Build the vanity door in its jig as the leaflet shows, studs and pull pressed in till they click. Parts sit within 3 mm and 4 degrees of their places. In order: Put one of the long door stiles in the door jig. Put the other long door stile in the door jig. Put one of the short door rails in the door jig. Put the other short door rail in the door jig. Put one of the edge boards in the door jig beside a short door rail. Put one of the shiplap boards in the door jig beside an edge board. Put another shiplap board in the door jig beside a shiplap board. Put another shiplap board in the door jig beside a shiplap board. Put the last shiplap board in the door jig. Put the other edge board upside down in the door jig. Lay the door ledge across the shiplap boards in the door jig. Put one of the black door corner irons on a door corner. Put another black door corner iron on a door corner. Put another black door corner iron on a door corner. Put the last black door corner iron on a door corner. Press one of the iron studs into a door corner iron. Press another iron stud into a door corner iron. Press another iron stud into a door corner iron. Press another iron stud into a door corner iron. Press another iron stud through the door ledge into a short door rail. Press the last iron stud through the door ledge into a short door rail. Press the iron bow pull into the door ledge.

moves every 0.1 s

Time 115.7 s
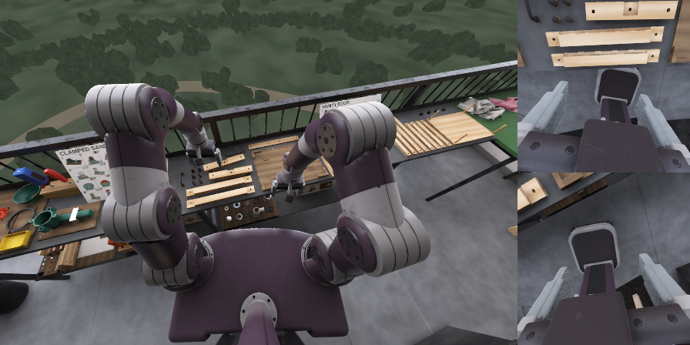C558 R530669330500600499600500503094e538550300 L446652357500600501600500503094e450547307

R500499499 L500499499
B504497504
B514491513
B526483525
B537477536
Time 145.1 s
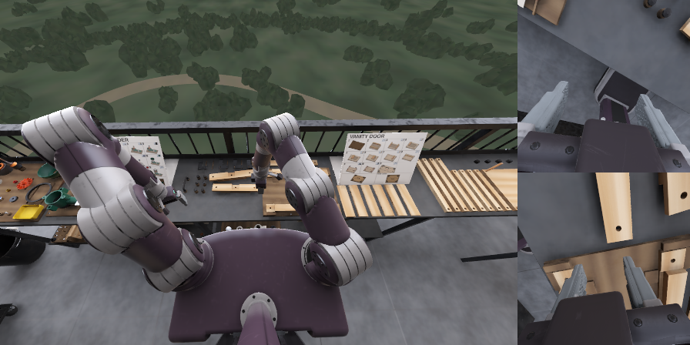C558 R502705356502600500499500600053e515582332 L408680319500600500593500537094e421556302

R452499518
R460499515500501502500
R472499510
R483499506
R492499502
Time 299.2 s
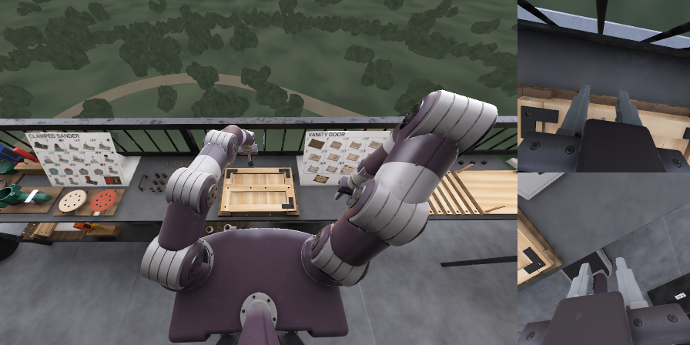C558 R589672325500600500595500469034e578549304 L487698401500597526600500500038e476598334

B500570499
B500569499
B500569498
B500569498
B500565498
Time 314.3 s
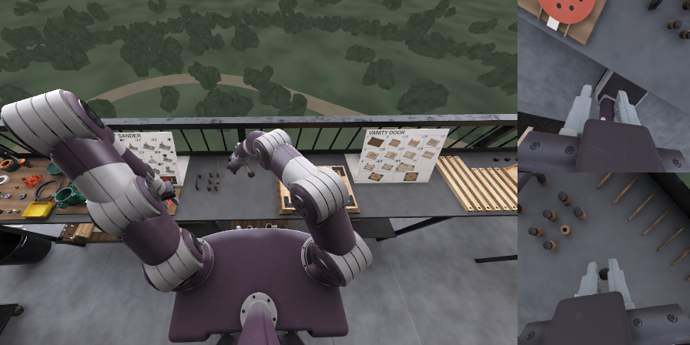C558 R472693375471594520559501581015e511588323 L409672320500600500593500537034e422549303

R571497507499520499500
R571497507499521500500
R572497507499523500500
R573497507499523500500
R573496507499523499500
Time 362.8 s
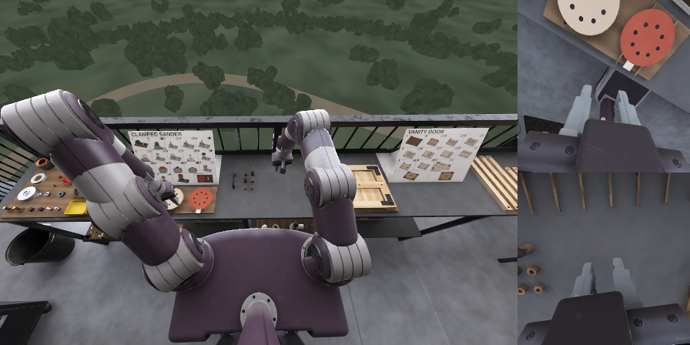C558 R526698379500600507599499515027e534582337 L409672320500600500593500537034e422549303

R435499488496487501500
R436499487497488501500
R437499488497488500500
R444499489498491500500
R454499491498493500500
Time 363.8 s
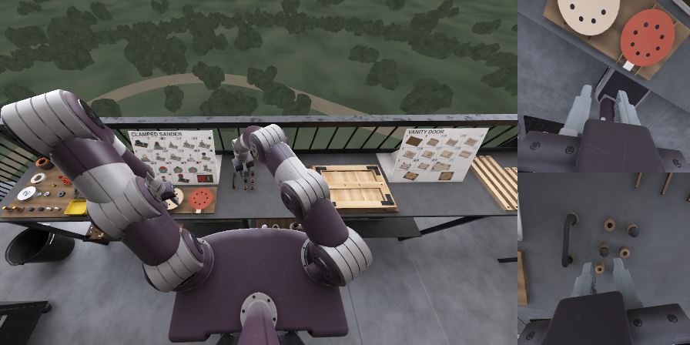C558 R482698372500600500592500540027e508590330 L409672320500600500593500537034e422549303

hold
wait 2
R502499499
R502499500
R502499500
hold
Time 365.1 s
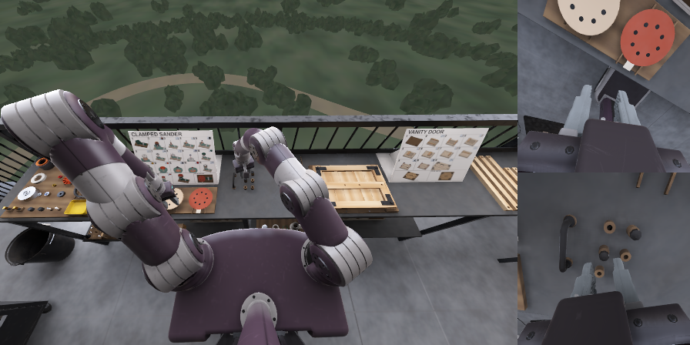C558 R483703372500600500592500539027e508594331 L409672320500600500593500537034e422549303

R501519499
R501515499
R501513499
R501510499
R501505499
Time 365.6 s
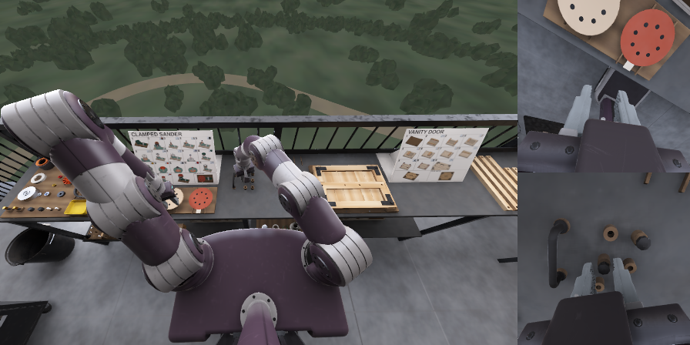C558 R483711372500600500592500539027e507602332 L409672320500600500593500537034e422549303

hold
hold
R501499499500500500473
hold
hold
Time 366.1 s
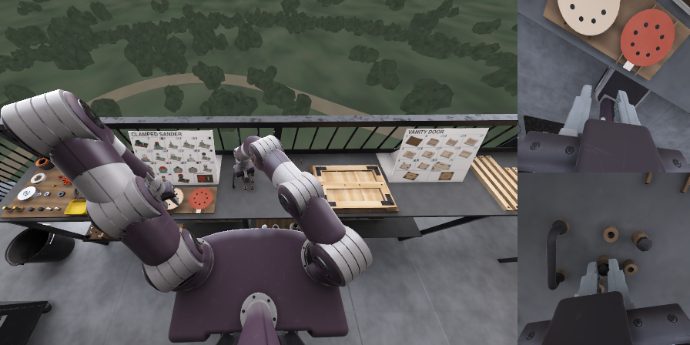C558 R483712372500600500592500539015e507602332 L409673320500600500593500537034e422549303

hold
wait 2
R501491499
R502481499
R504469499
R511462498
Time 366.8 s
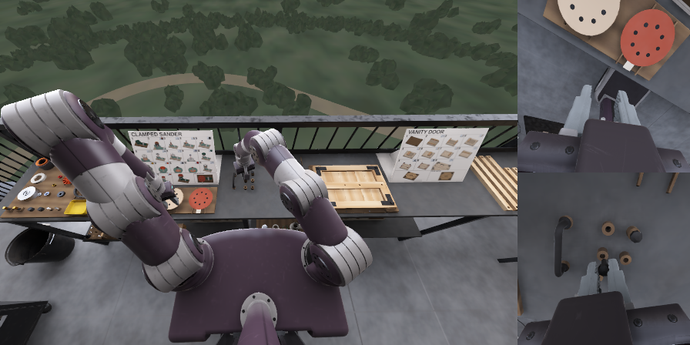C558 R484702372500600500592500539015e508595331 L409673320500600500593500537034e422549303

R534470496
R557484493
R568495492
R571499492
R572500491500502499500
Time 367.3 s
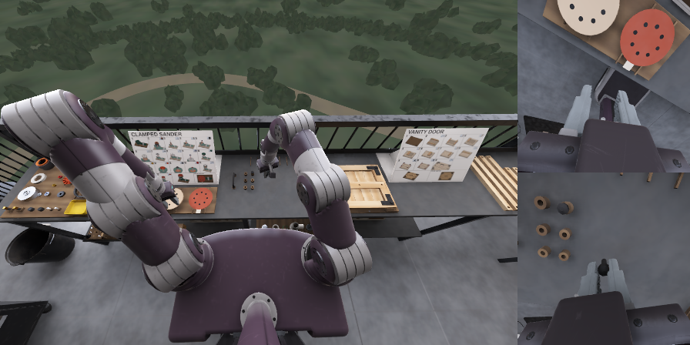C558 R515696369499600500592501538015e524580333 L409672320500600500593500537034e422549303

R571500491500505499500
R570500492500512498500
R570500492500520499500
R571500491500526499500
R572500491499529499500
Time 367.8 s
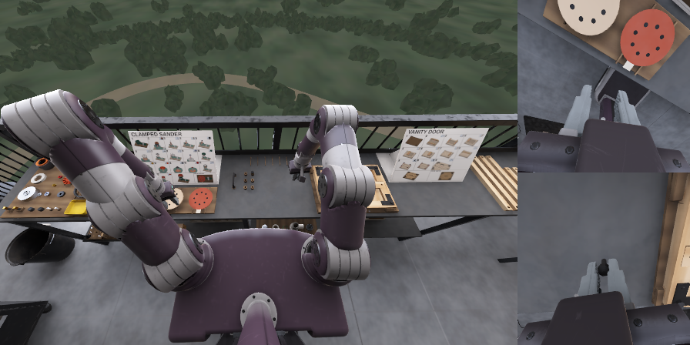C558 R552697365499600500600501506015e549576335 L409672320500600500593500537034e422549303

R571500492499529499500
R570501492500528499500
R563501492500522499500
R553502493500517499500
R534506495500510499500
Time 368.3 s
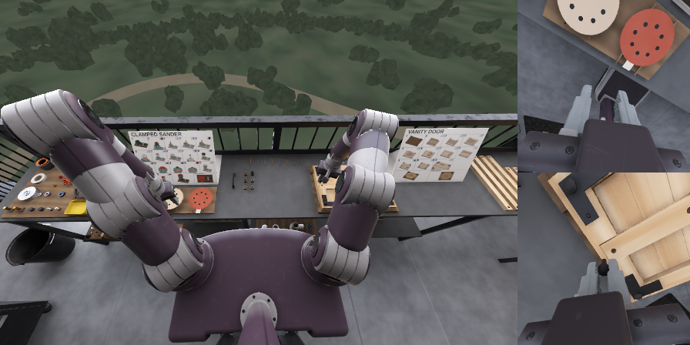C558 R584698361499600500594501465015e572578331 L409672320500600500593500537034e421549303

R518510497500504499500
R507507499
hold
hold
hold
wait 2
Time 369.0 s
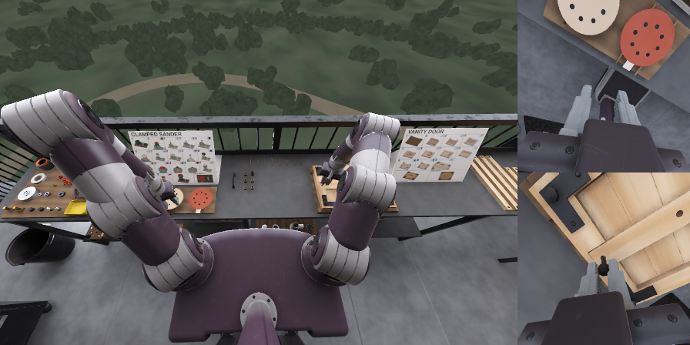C558 R587700361500600500593500464015e575581331 L409672320500600500593500537034e421549303

R500500500
hold
R499499499
hold
hold
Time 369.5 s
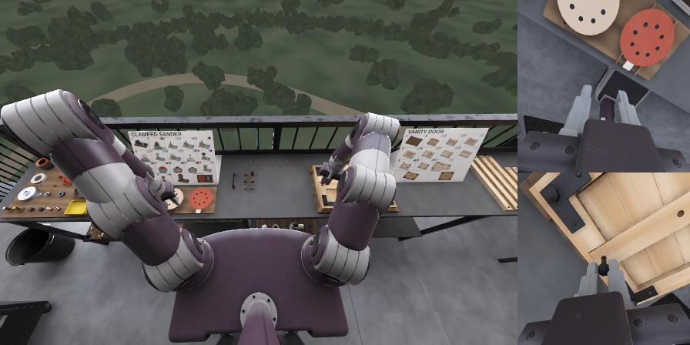C558 R587700361500600500593500464015e575581331 L409672320500600500593500537034e421549303

R500504499
R500510498
R500513498
R500513499
R500512499500500500500
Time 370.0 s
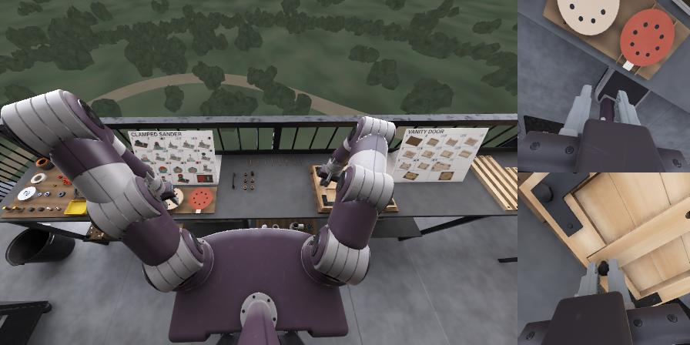C558 R587706361500600500593500464015e575585333 L409672320500600500593500537034e421549303

R500510499
R500505499
hold
hold
hold
R500504499
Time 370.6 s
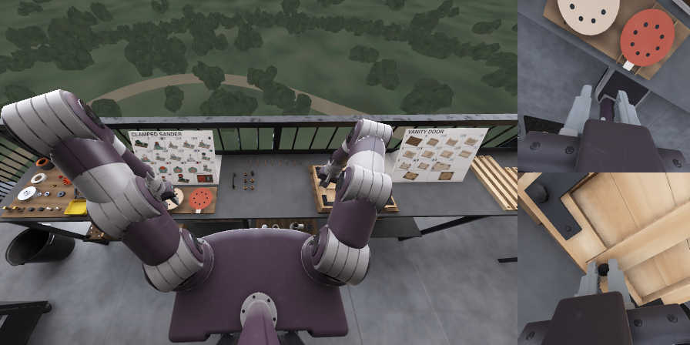C558 R587708361500600500593500464015e576588334 L409672320500600500593500537034e421549303

R500507499
R500509499
R500511499
hold
hold
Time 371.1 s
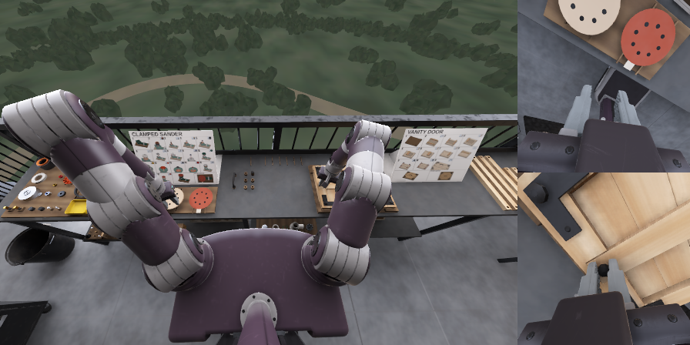C558 R587709362500600500593500464015e577589335 L409673321500600500593500537034e422549304

R500506499
R500502499
R500497499
R500494499
R500493499
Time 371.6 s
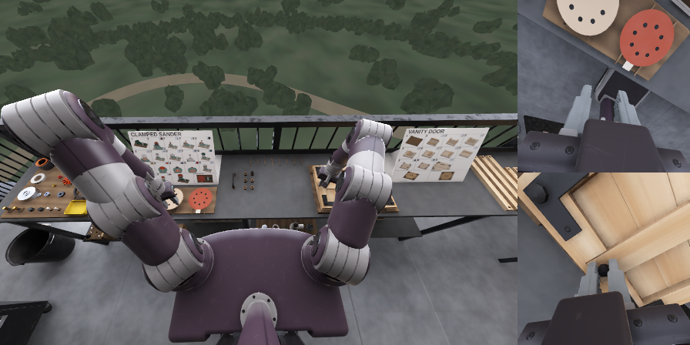C558 R586708361500600499593500464015e575587333 L408672320500600500593500537034e421549303

hold
hold
hold
R500499499
R500501499
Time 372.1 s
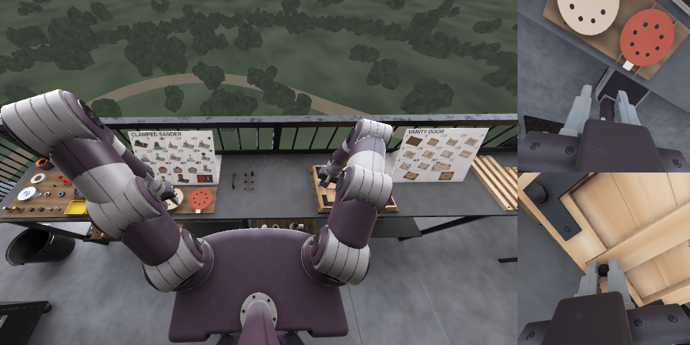C558 R587708361499600499593500464015e576587333 L409672320500600500593500537034e421549303

hold
R500498499500500500512
hold
hold
hold
hold
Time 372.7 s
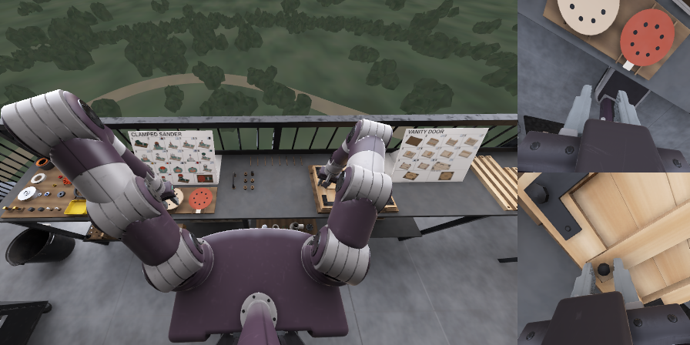C558 R587708361500600499593500464027e576588334 L409672320500600500593500537034e421549303

hold
R500491499
R498482500
R486476502501498500500e489478501 Le500500500
R470476506502496499500
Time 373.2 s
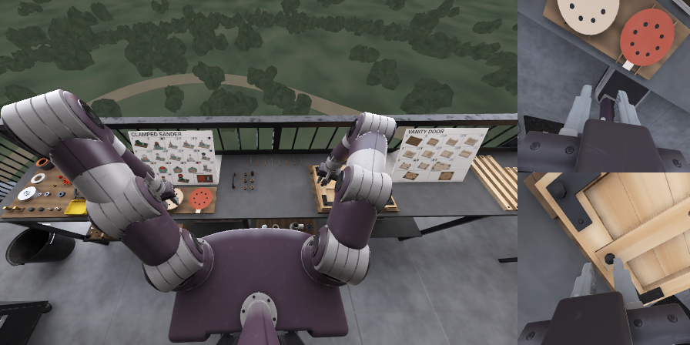C558 R583701362500600501594500466027e573581333 L409672320500600500593500537034e421549303

R453484511503492499500
R439493515505487499500
R433498517507484499500
R433499517508483499500
R431499517509481500500
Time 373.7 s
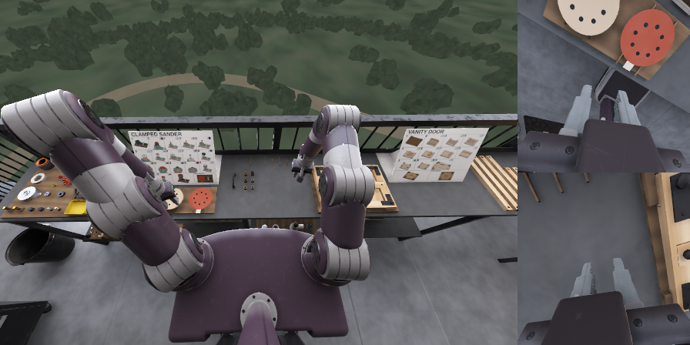C558 R550698371502599512600499491027e551577335 L409672320500600500593500537034e422549303

R432498517509480501500
R431498517509480501500
R431498516509481501500
R430498516509482502500
R431499515508484502500
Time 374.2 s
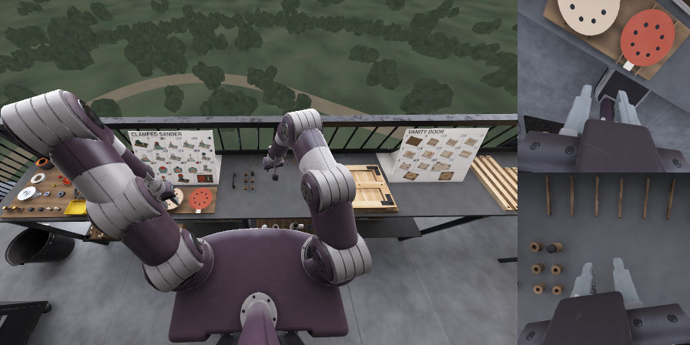C558 R513697381494596527596499526027e529579334 L409672320500600500593500537034e422549303

R438499512506487502500
R447499510505489503500
R462499506503493503500
R476499503502496502500
R489499502
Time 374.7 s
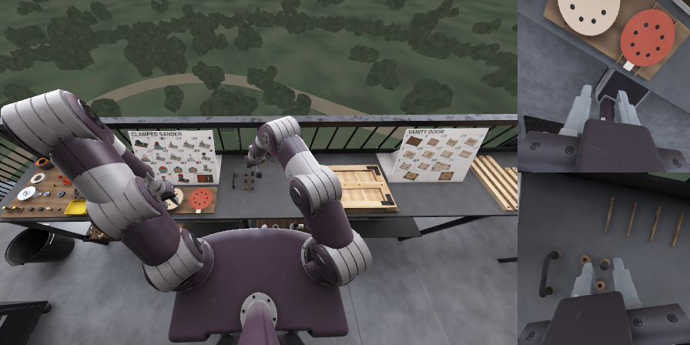C558 R492697385487594531592500540027e516584332 L409672320500600500593500537034e422549303

R497499500
R500499499
hold
R501500499
R501505499
R501510499
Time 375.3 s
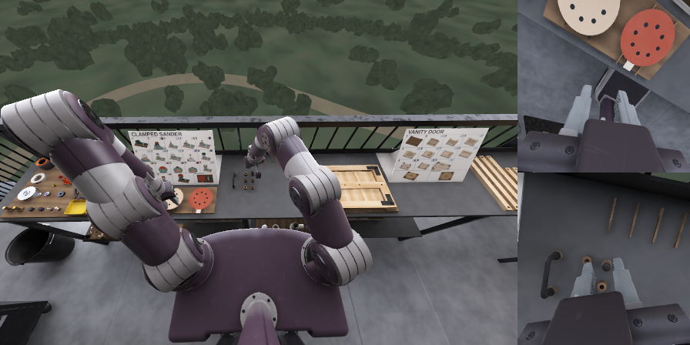C558 R491698385486594531592500540027e516586332 L409672320500600500593500537034e422549303

R501516499
R501521499
R501520498
R501515498
R501511499
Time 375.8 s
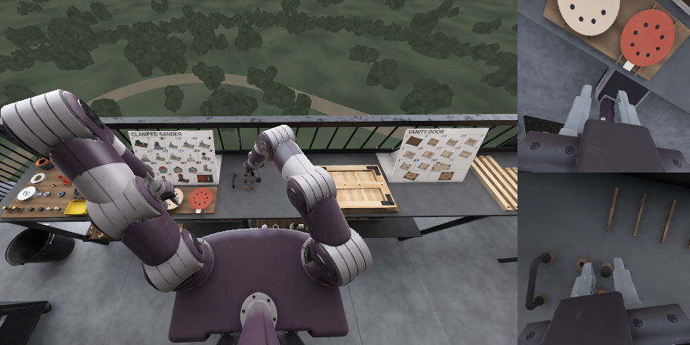C558 R491708385486594531592500540027e515594334 L409672320500600500593500537034e422549303

R501509499
R501505500
R501501499
hold
hold
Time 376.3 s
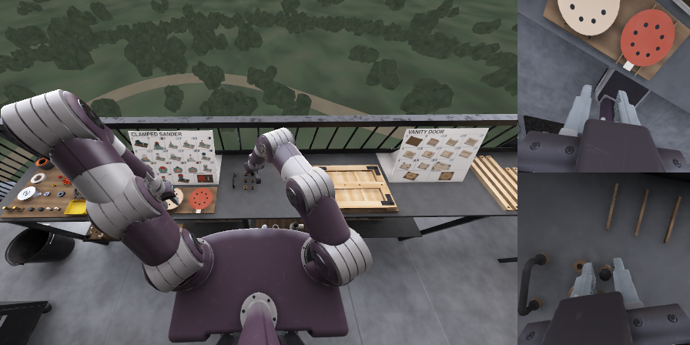C558 R492711385486594531592500540027e515597334 L409672320500600500593500537034e422549303

R501499499500500500473
hold
hold
hold
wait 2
R501491499
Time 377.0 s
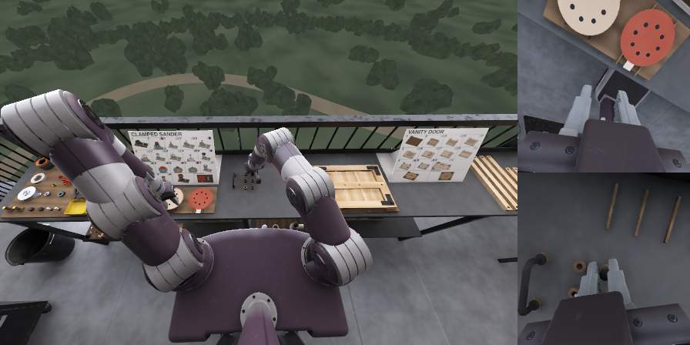C558 R492711385486594531592500540015e515597334 L409672320500600500593500537034e422549303

R501481499
R503470498
R510463497
R532468495500504500500
R555479494500509499500
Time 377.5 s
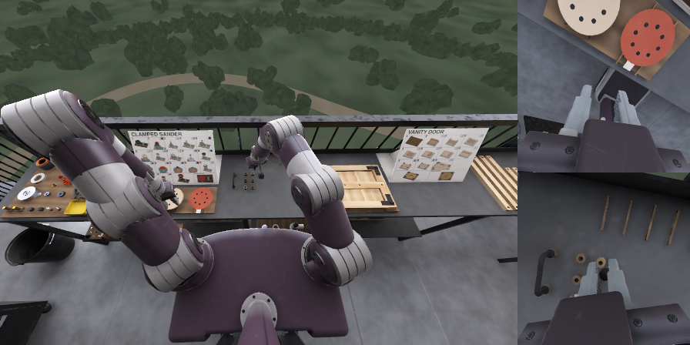C558 R498696384487594532593500538015e520582332 L409673320500600500593500537034e422549303

R568487493499513499500
R572492493499516500500e540490492 Le500500501
R572494493500517500500e542496487 Le499500500
R575494492500518500500e542496487 Le500499500
R575493492499518500500e541495490
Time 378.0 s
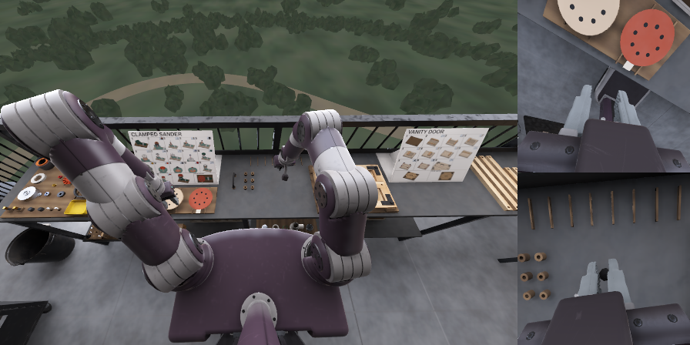C558 R533691380496594535599501511015e540575329 L409672320500600500593500537034e422549303

R575493493499518499500
R576494493500517499500
R576494492500516499500
R575495491499514498500e540498497 Le500500502
R575497492499512497500e541499499 Le500500502
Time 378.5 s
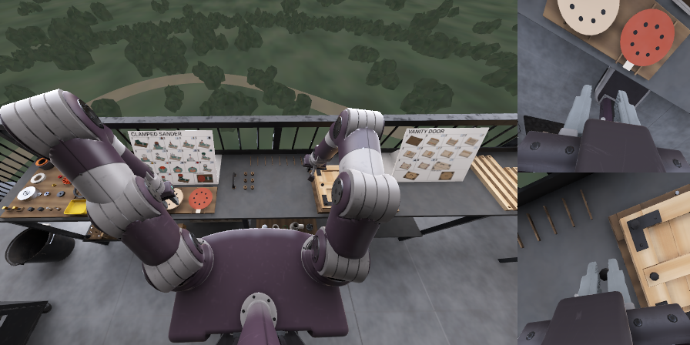C558 R571689376507594534598499481015e560572326 L409672320500600500593500537034e422549303

R576500491499511497500e543502500 Le500499501
R575501491499512498500e543504500 Le500500500
R565501492500511498500e538504500 Le500501500
R553501494500510499500e531505500 Le500500499
R548501495501510499500e528506500 Le500500499
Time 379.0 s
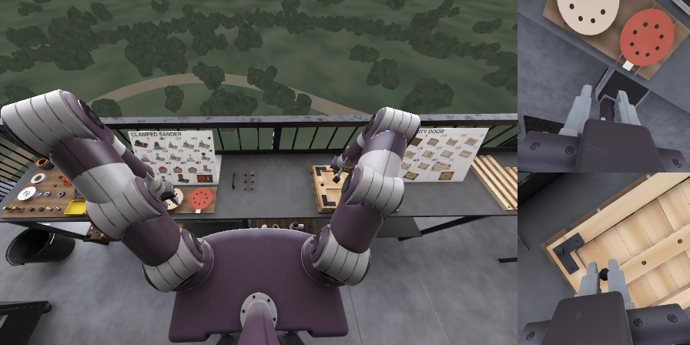C558 R604690372516594530592497462015e580574327 L409672320500600500593500537034e421549303

R548502494501511500500e527509496 Le500500500
R550503493501512500500e527513492
R553504492501512501500
R559504491501514501500
R565505490501516501500
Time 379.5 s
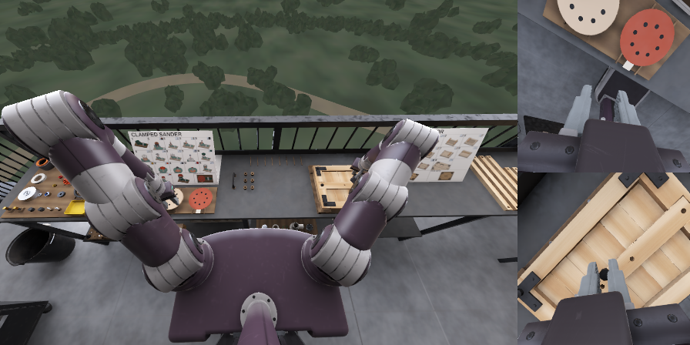C558 R631693370521594527582498442015e594581323 L409673320500600500593500537034e421549303

R570505489501517501500
R570505489502516500500
R563505490501513499500
R554506492501510499500
R537508494501506499500
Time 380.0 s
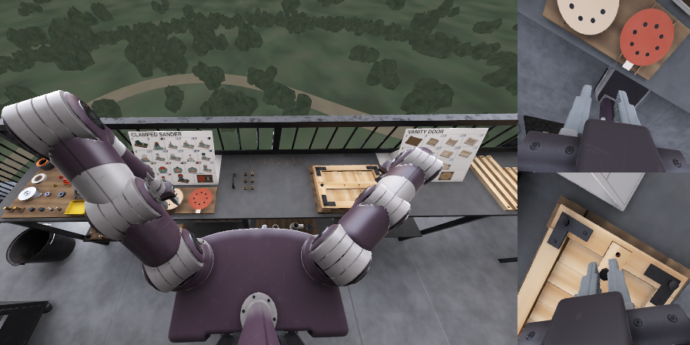C558 R665696365525594522564501423015e608601316 L408672320500600500593500537034e421549303

R518511496
R507508498
hold
hold
hold
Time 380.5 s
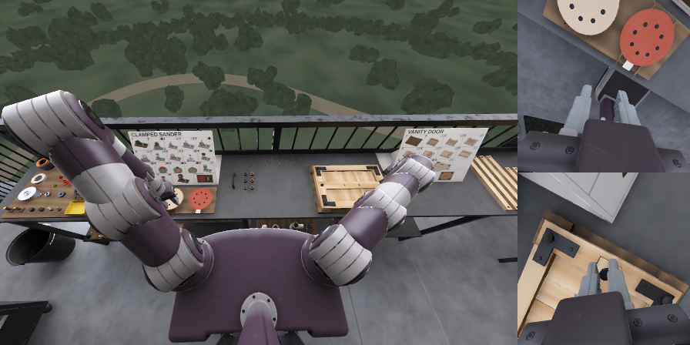C558 R670700365526594522563501422015e610608315 L408673320500600500593500537034e421549303

hold
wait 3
R498503498499500499500
R497508497
R498511498
R499512499
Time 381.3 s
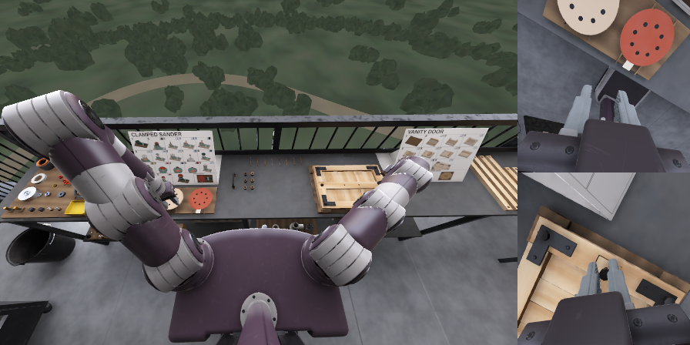C558 R670703364527594521563499422015e609610315 L408673320500600500593500537034e421549303

R499512499
R499510499
R499505499
hold
hold
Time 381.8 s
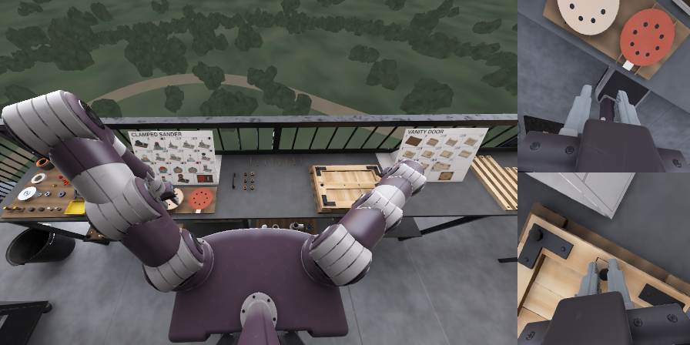C558 R670707364527594521563499422015e609615315 L409673320500600500593500537034e421549303

hold
R499504499
R499506499
R499509499
R499511499
hold
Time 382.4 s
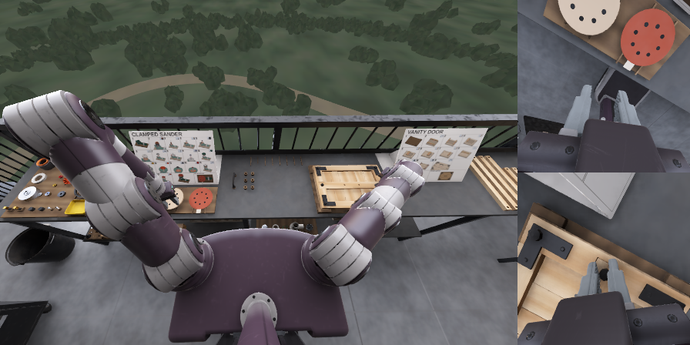C558 R671708365528594522563499422015e610616316 L409673320500600500593500537034e422549304

hold
R498506499
R498502499
R498498499
R498494499
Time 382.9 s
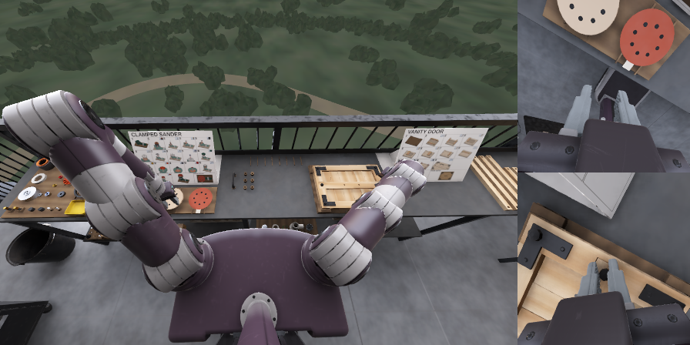C558 R670708364527594521563499422015e609614315 L408672320500600500593500537034e421549303

R498493499
hold
hold
hold
R499497499
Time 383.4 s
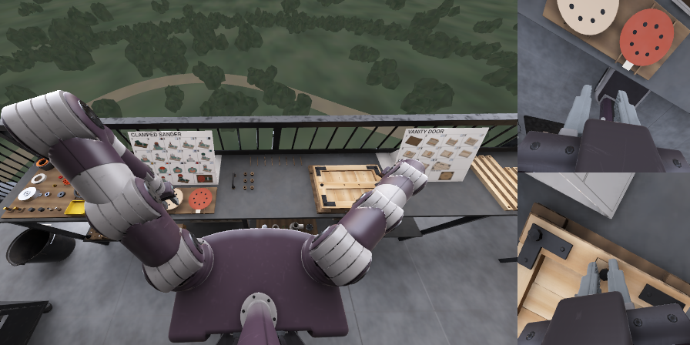C558 R669707364527594521563499422015e609613315 L408672320500600500593500537034e421549303

R499500499
hold
R499498499500500500512
hold
hold
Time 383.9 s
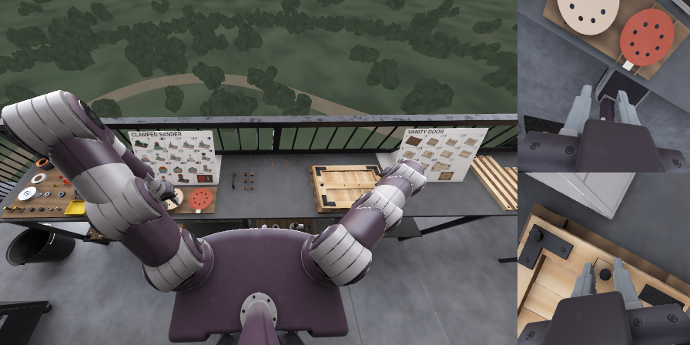C558 R670707364527594521563499422027e609615315 L409673320500600500593500537034e421549303

hold
hold
hold
R498491499
R496482499500500500509
R483478500500499500500
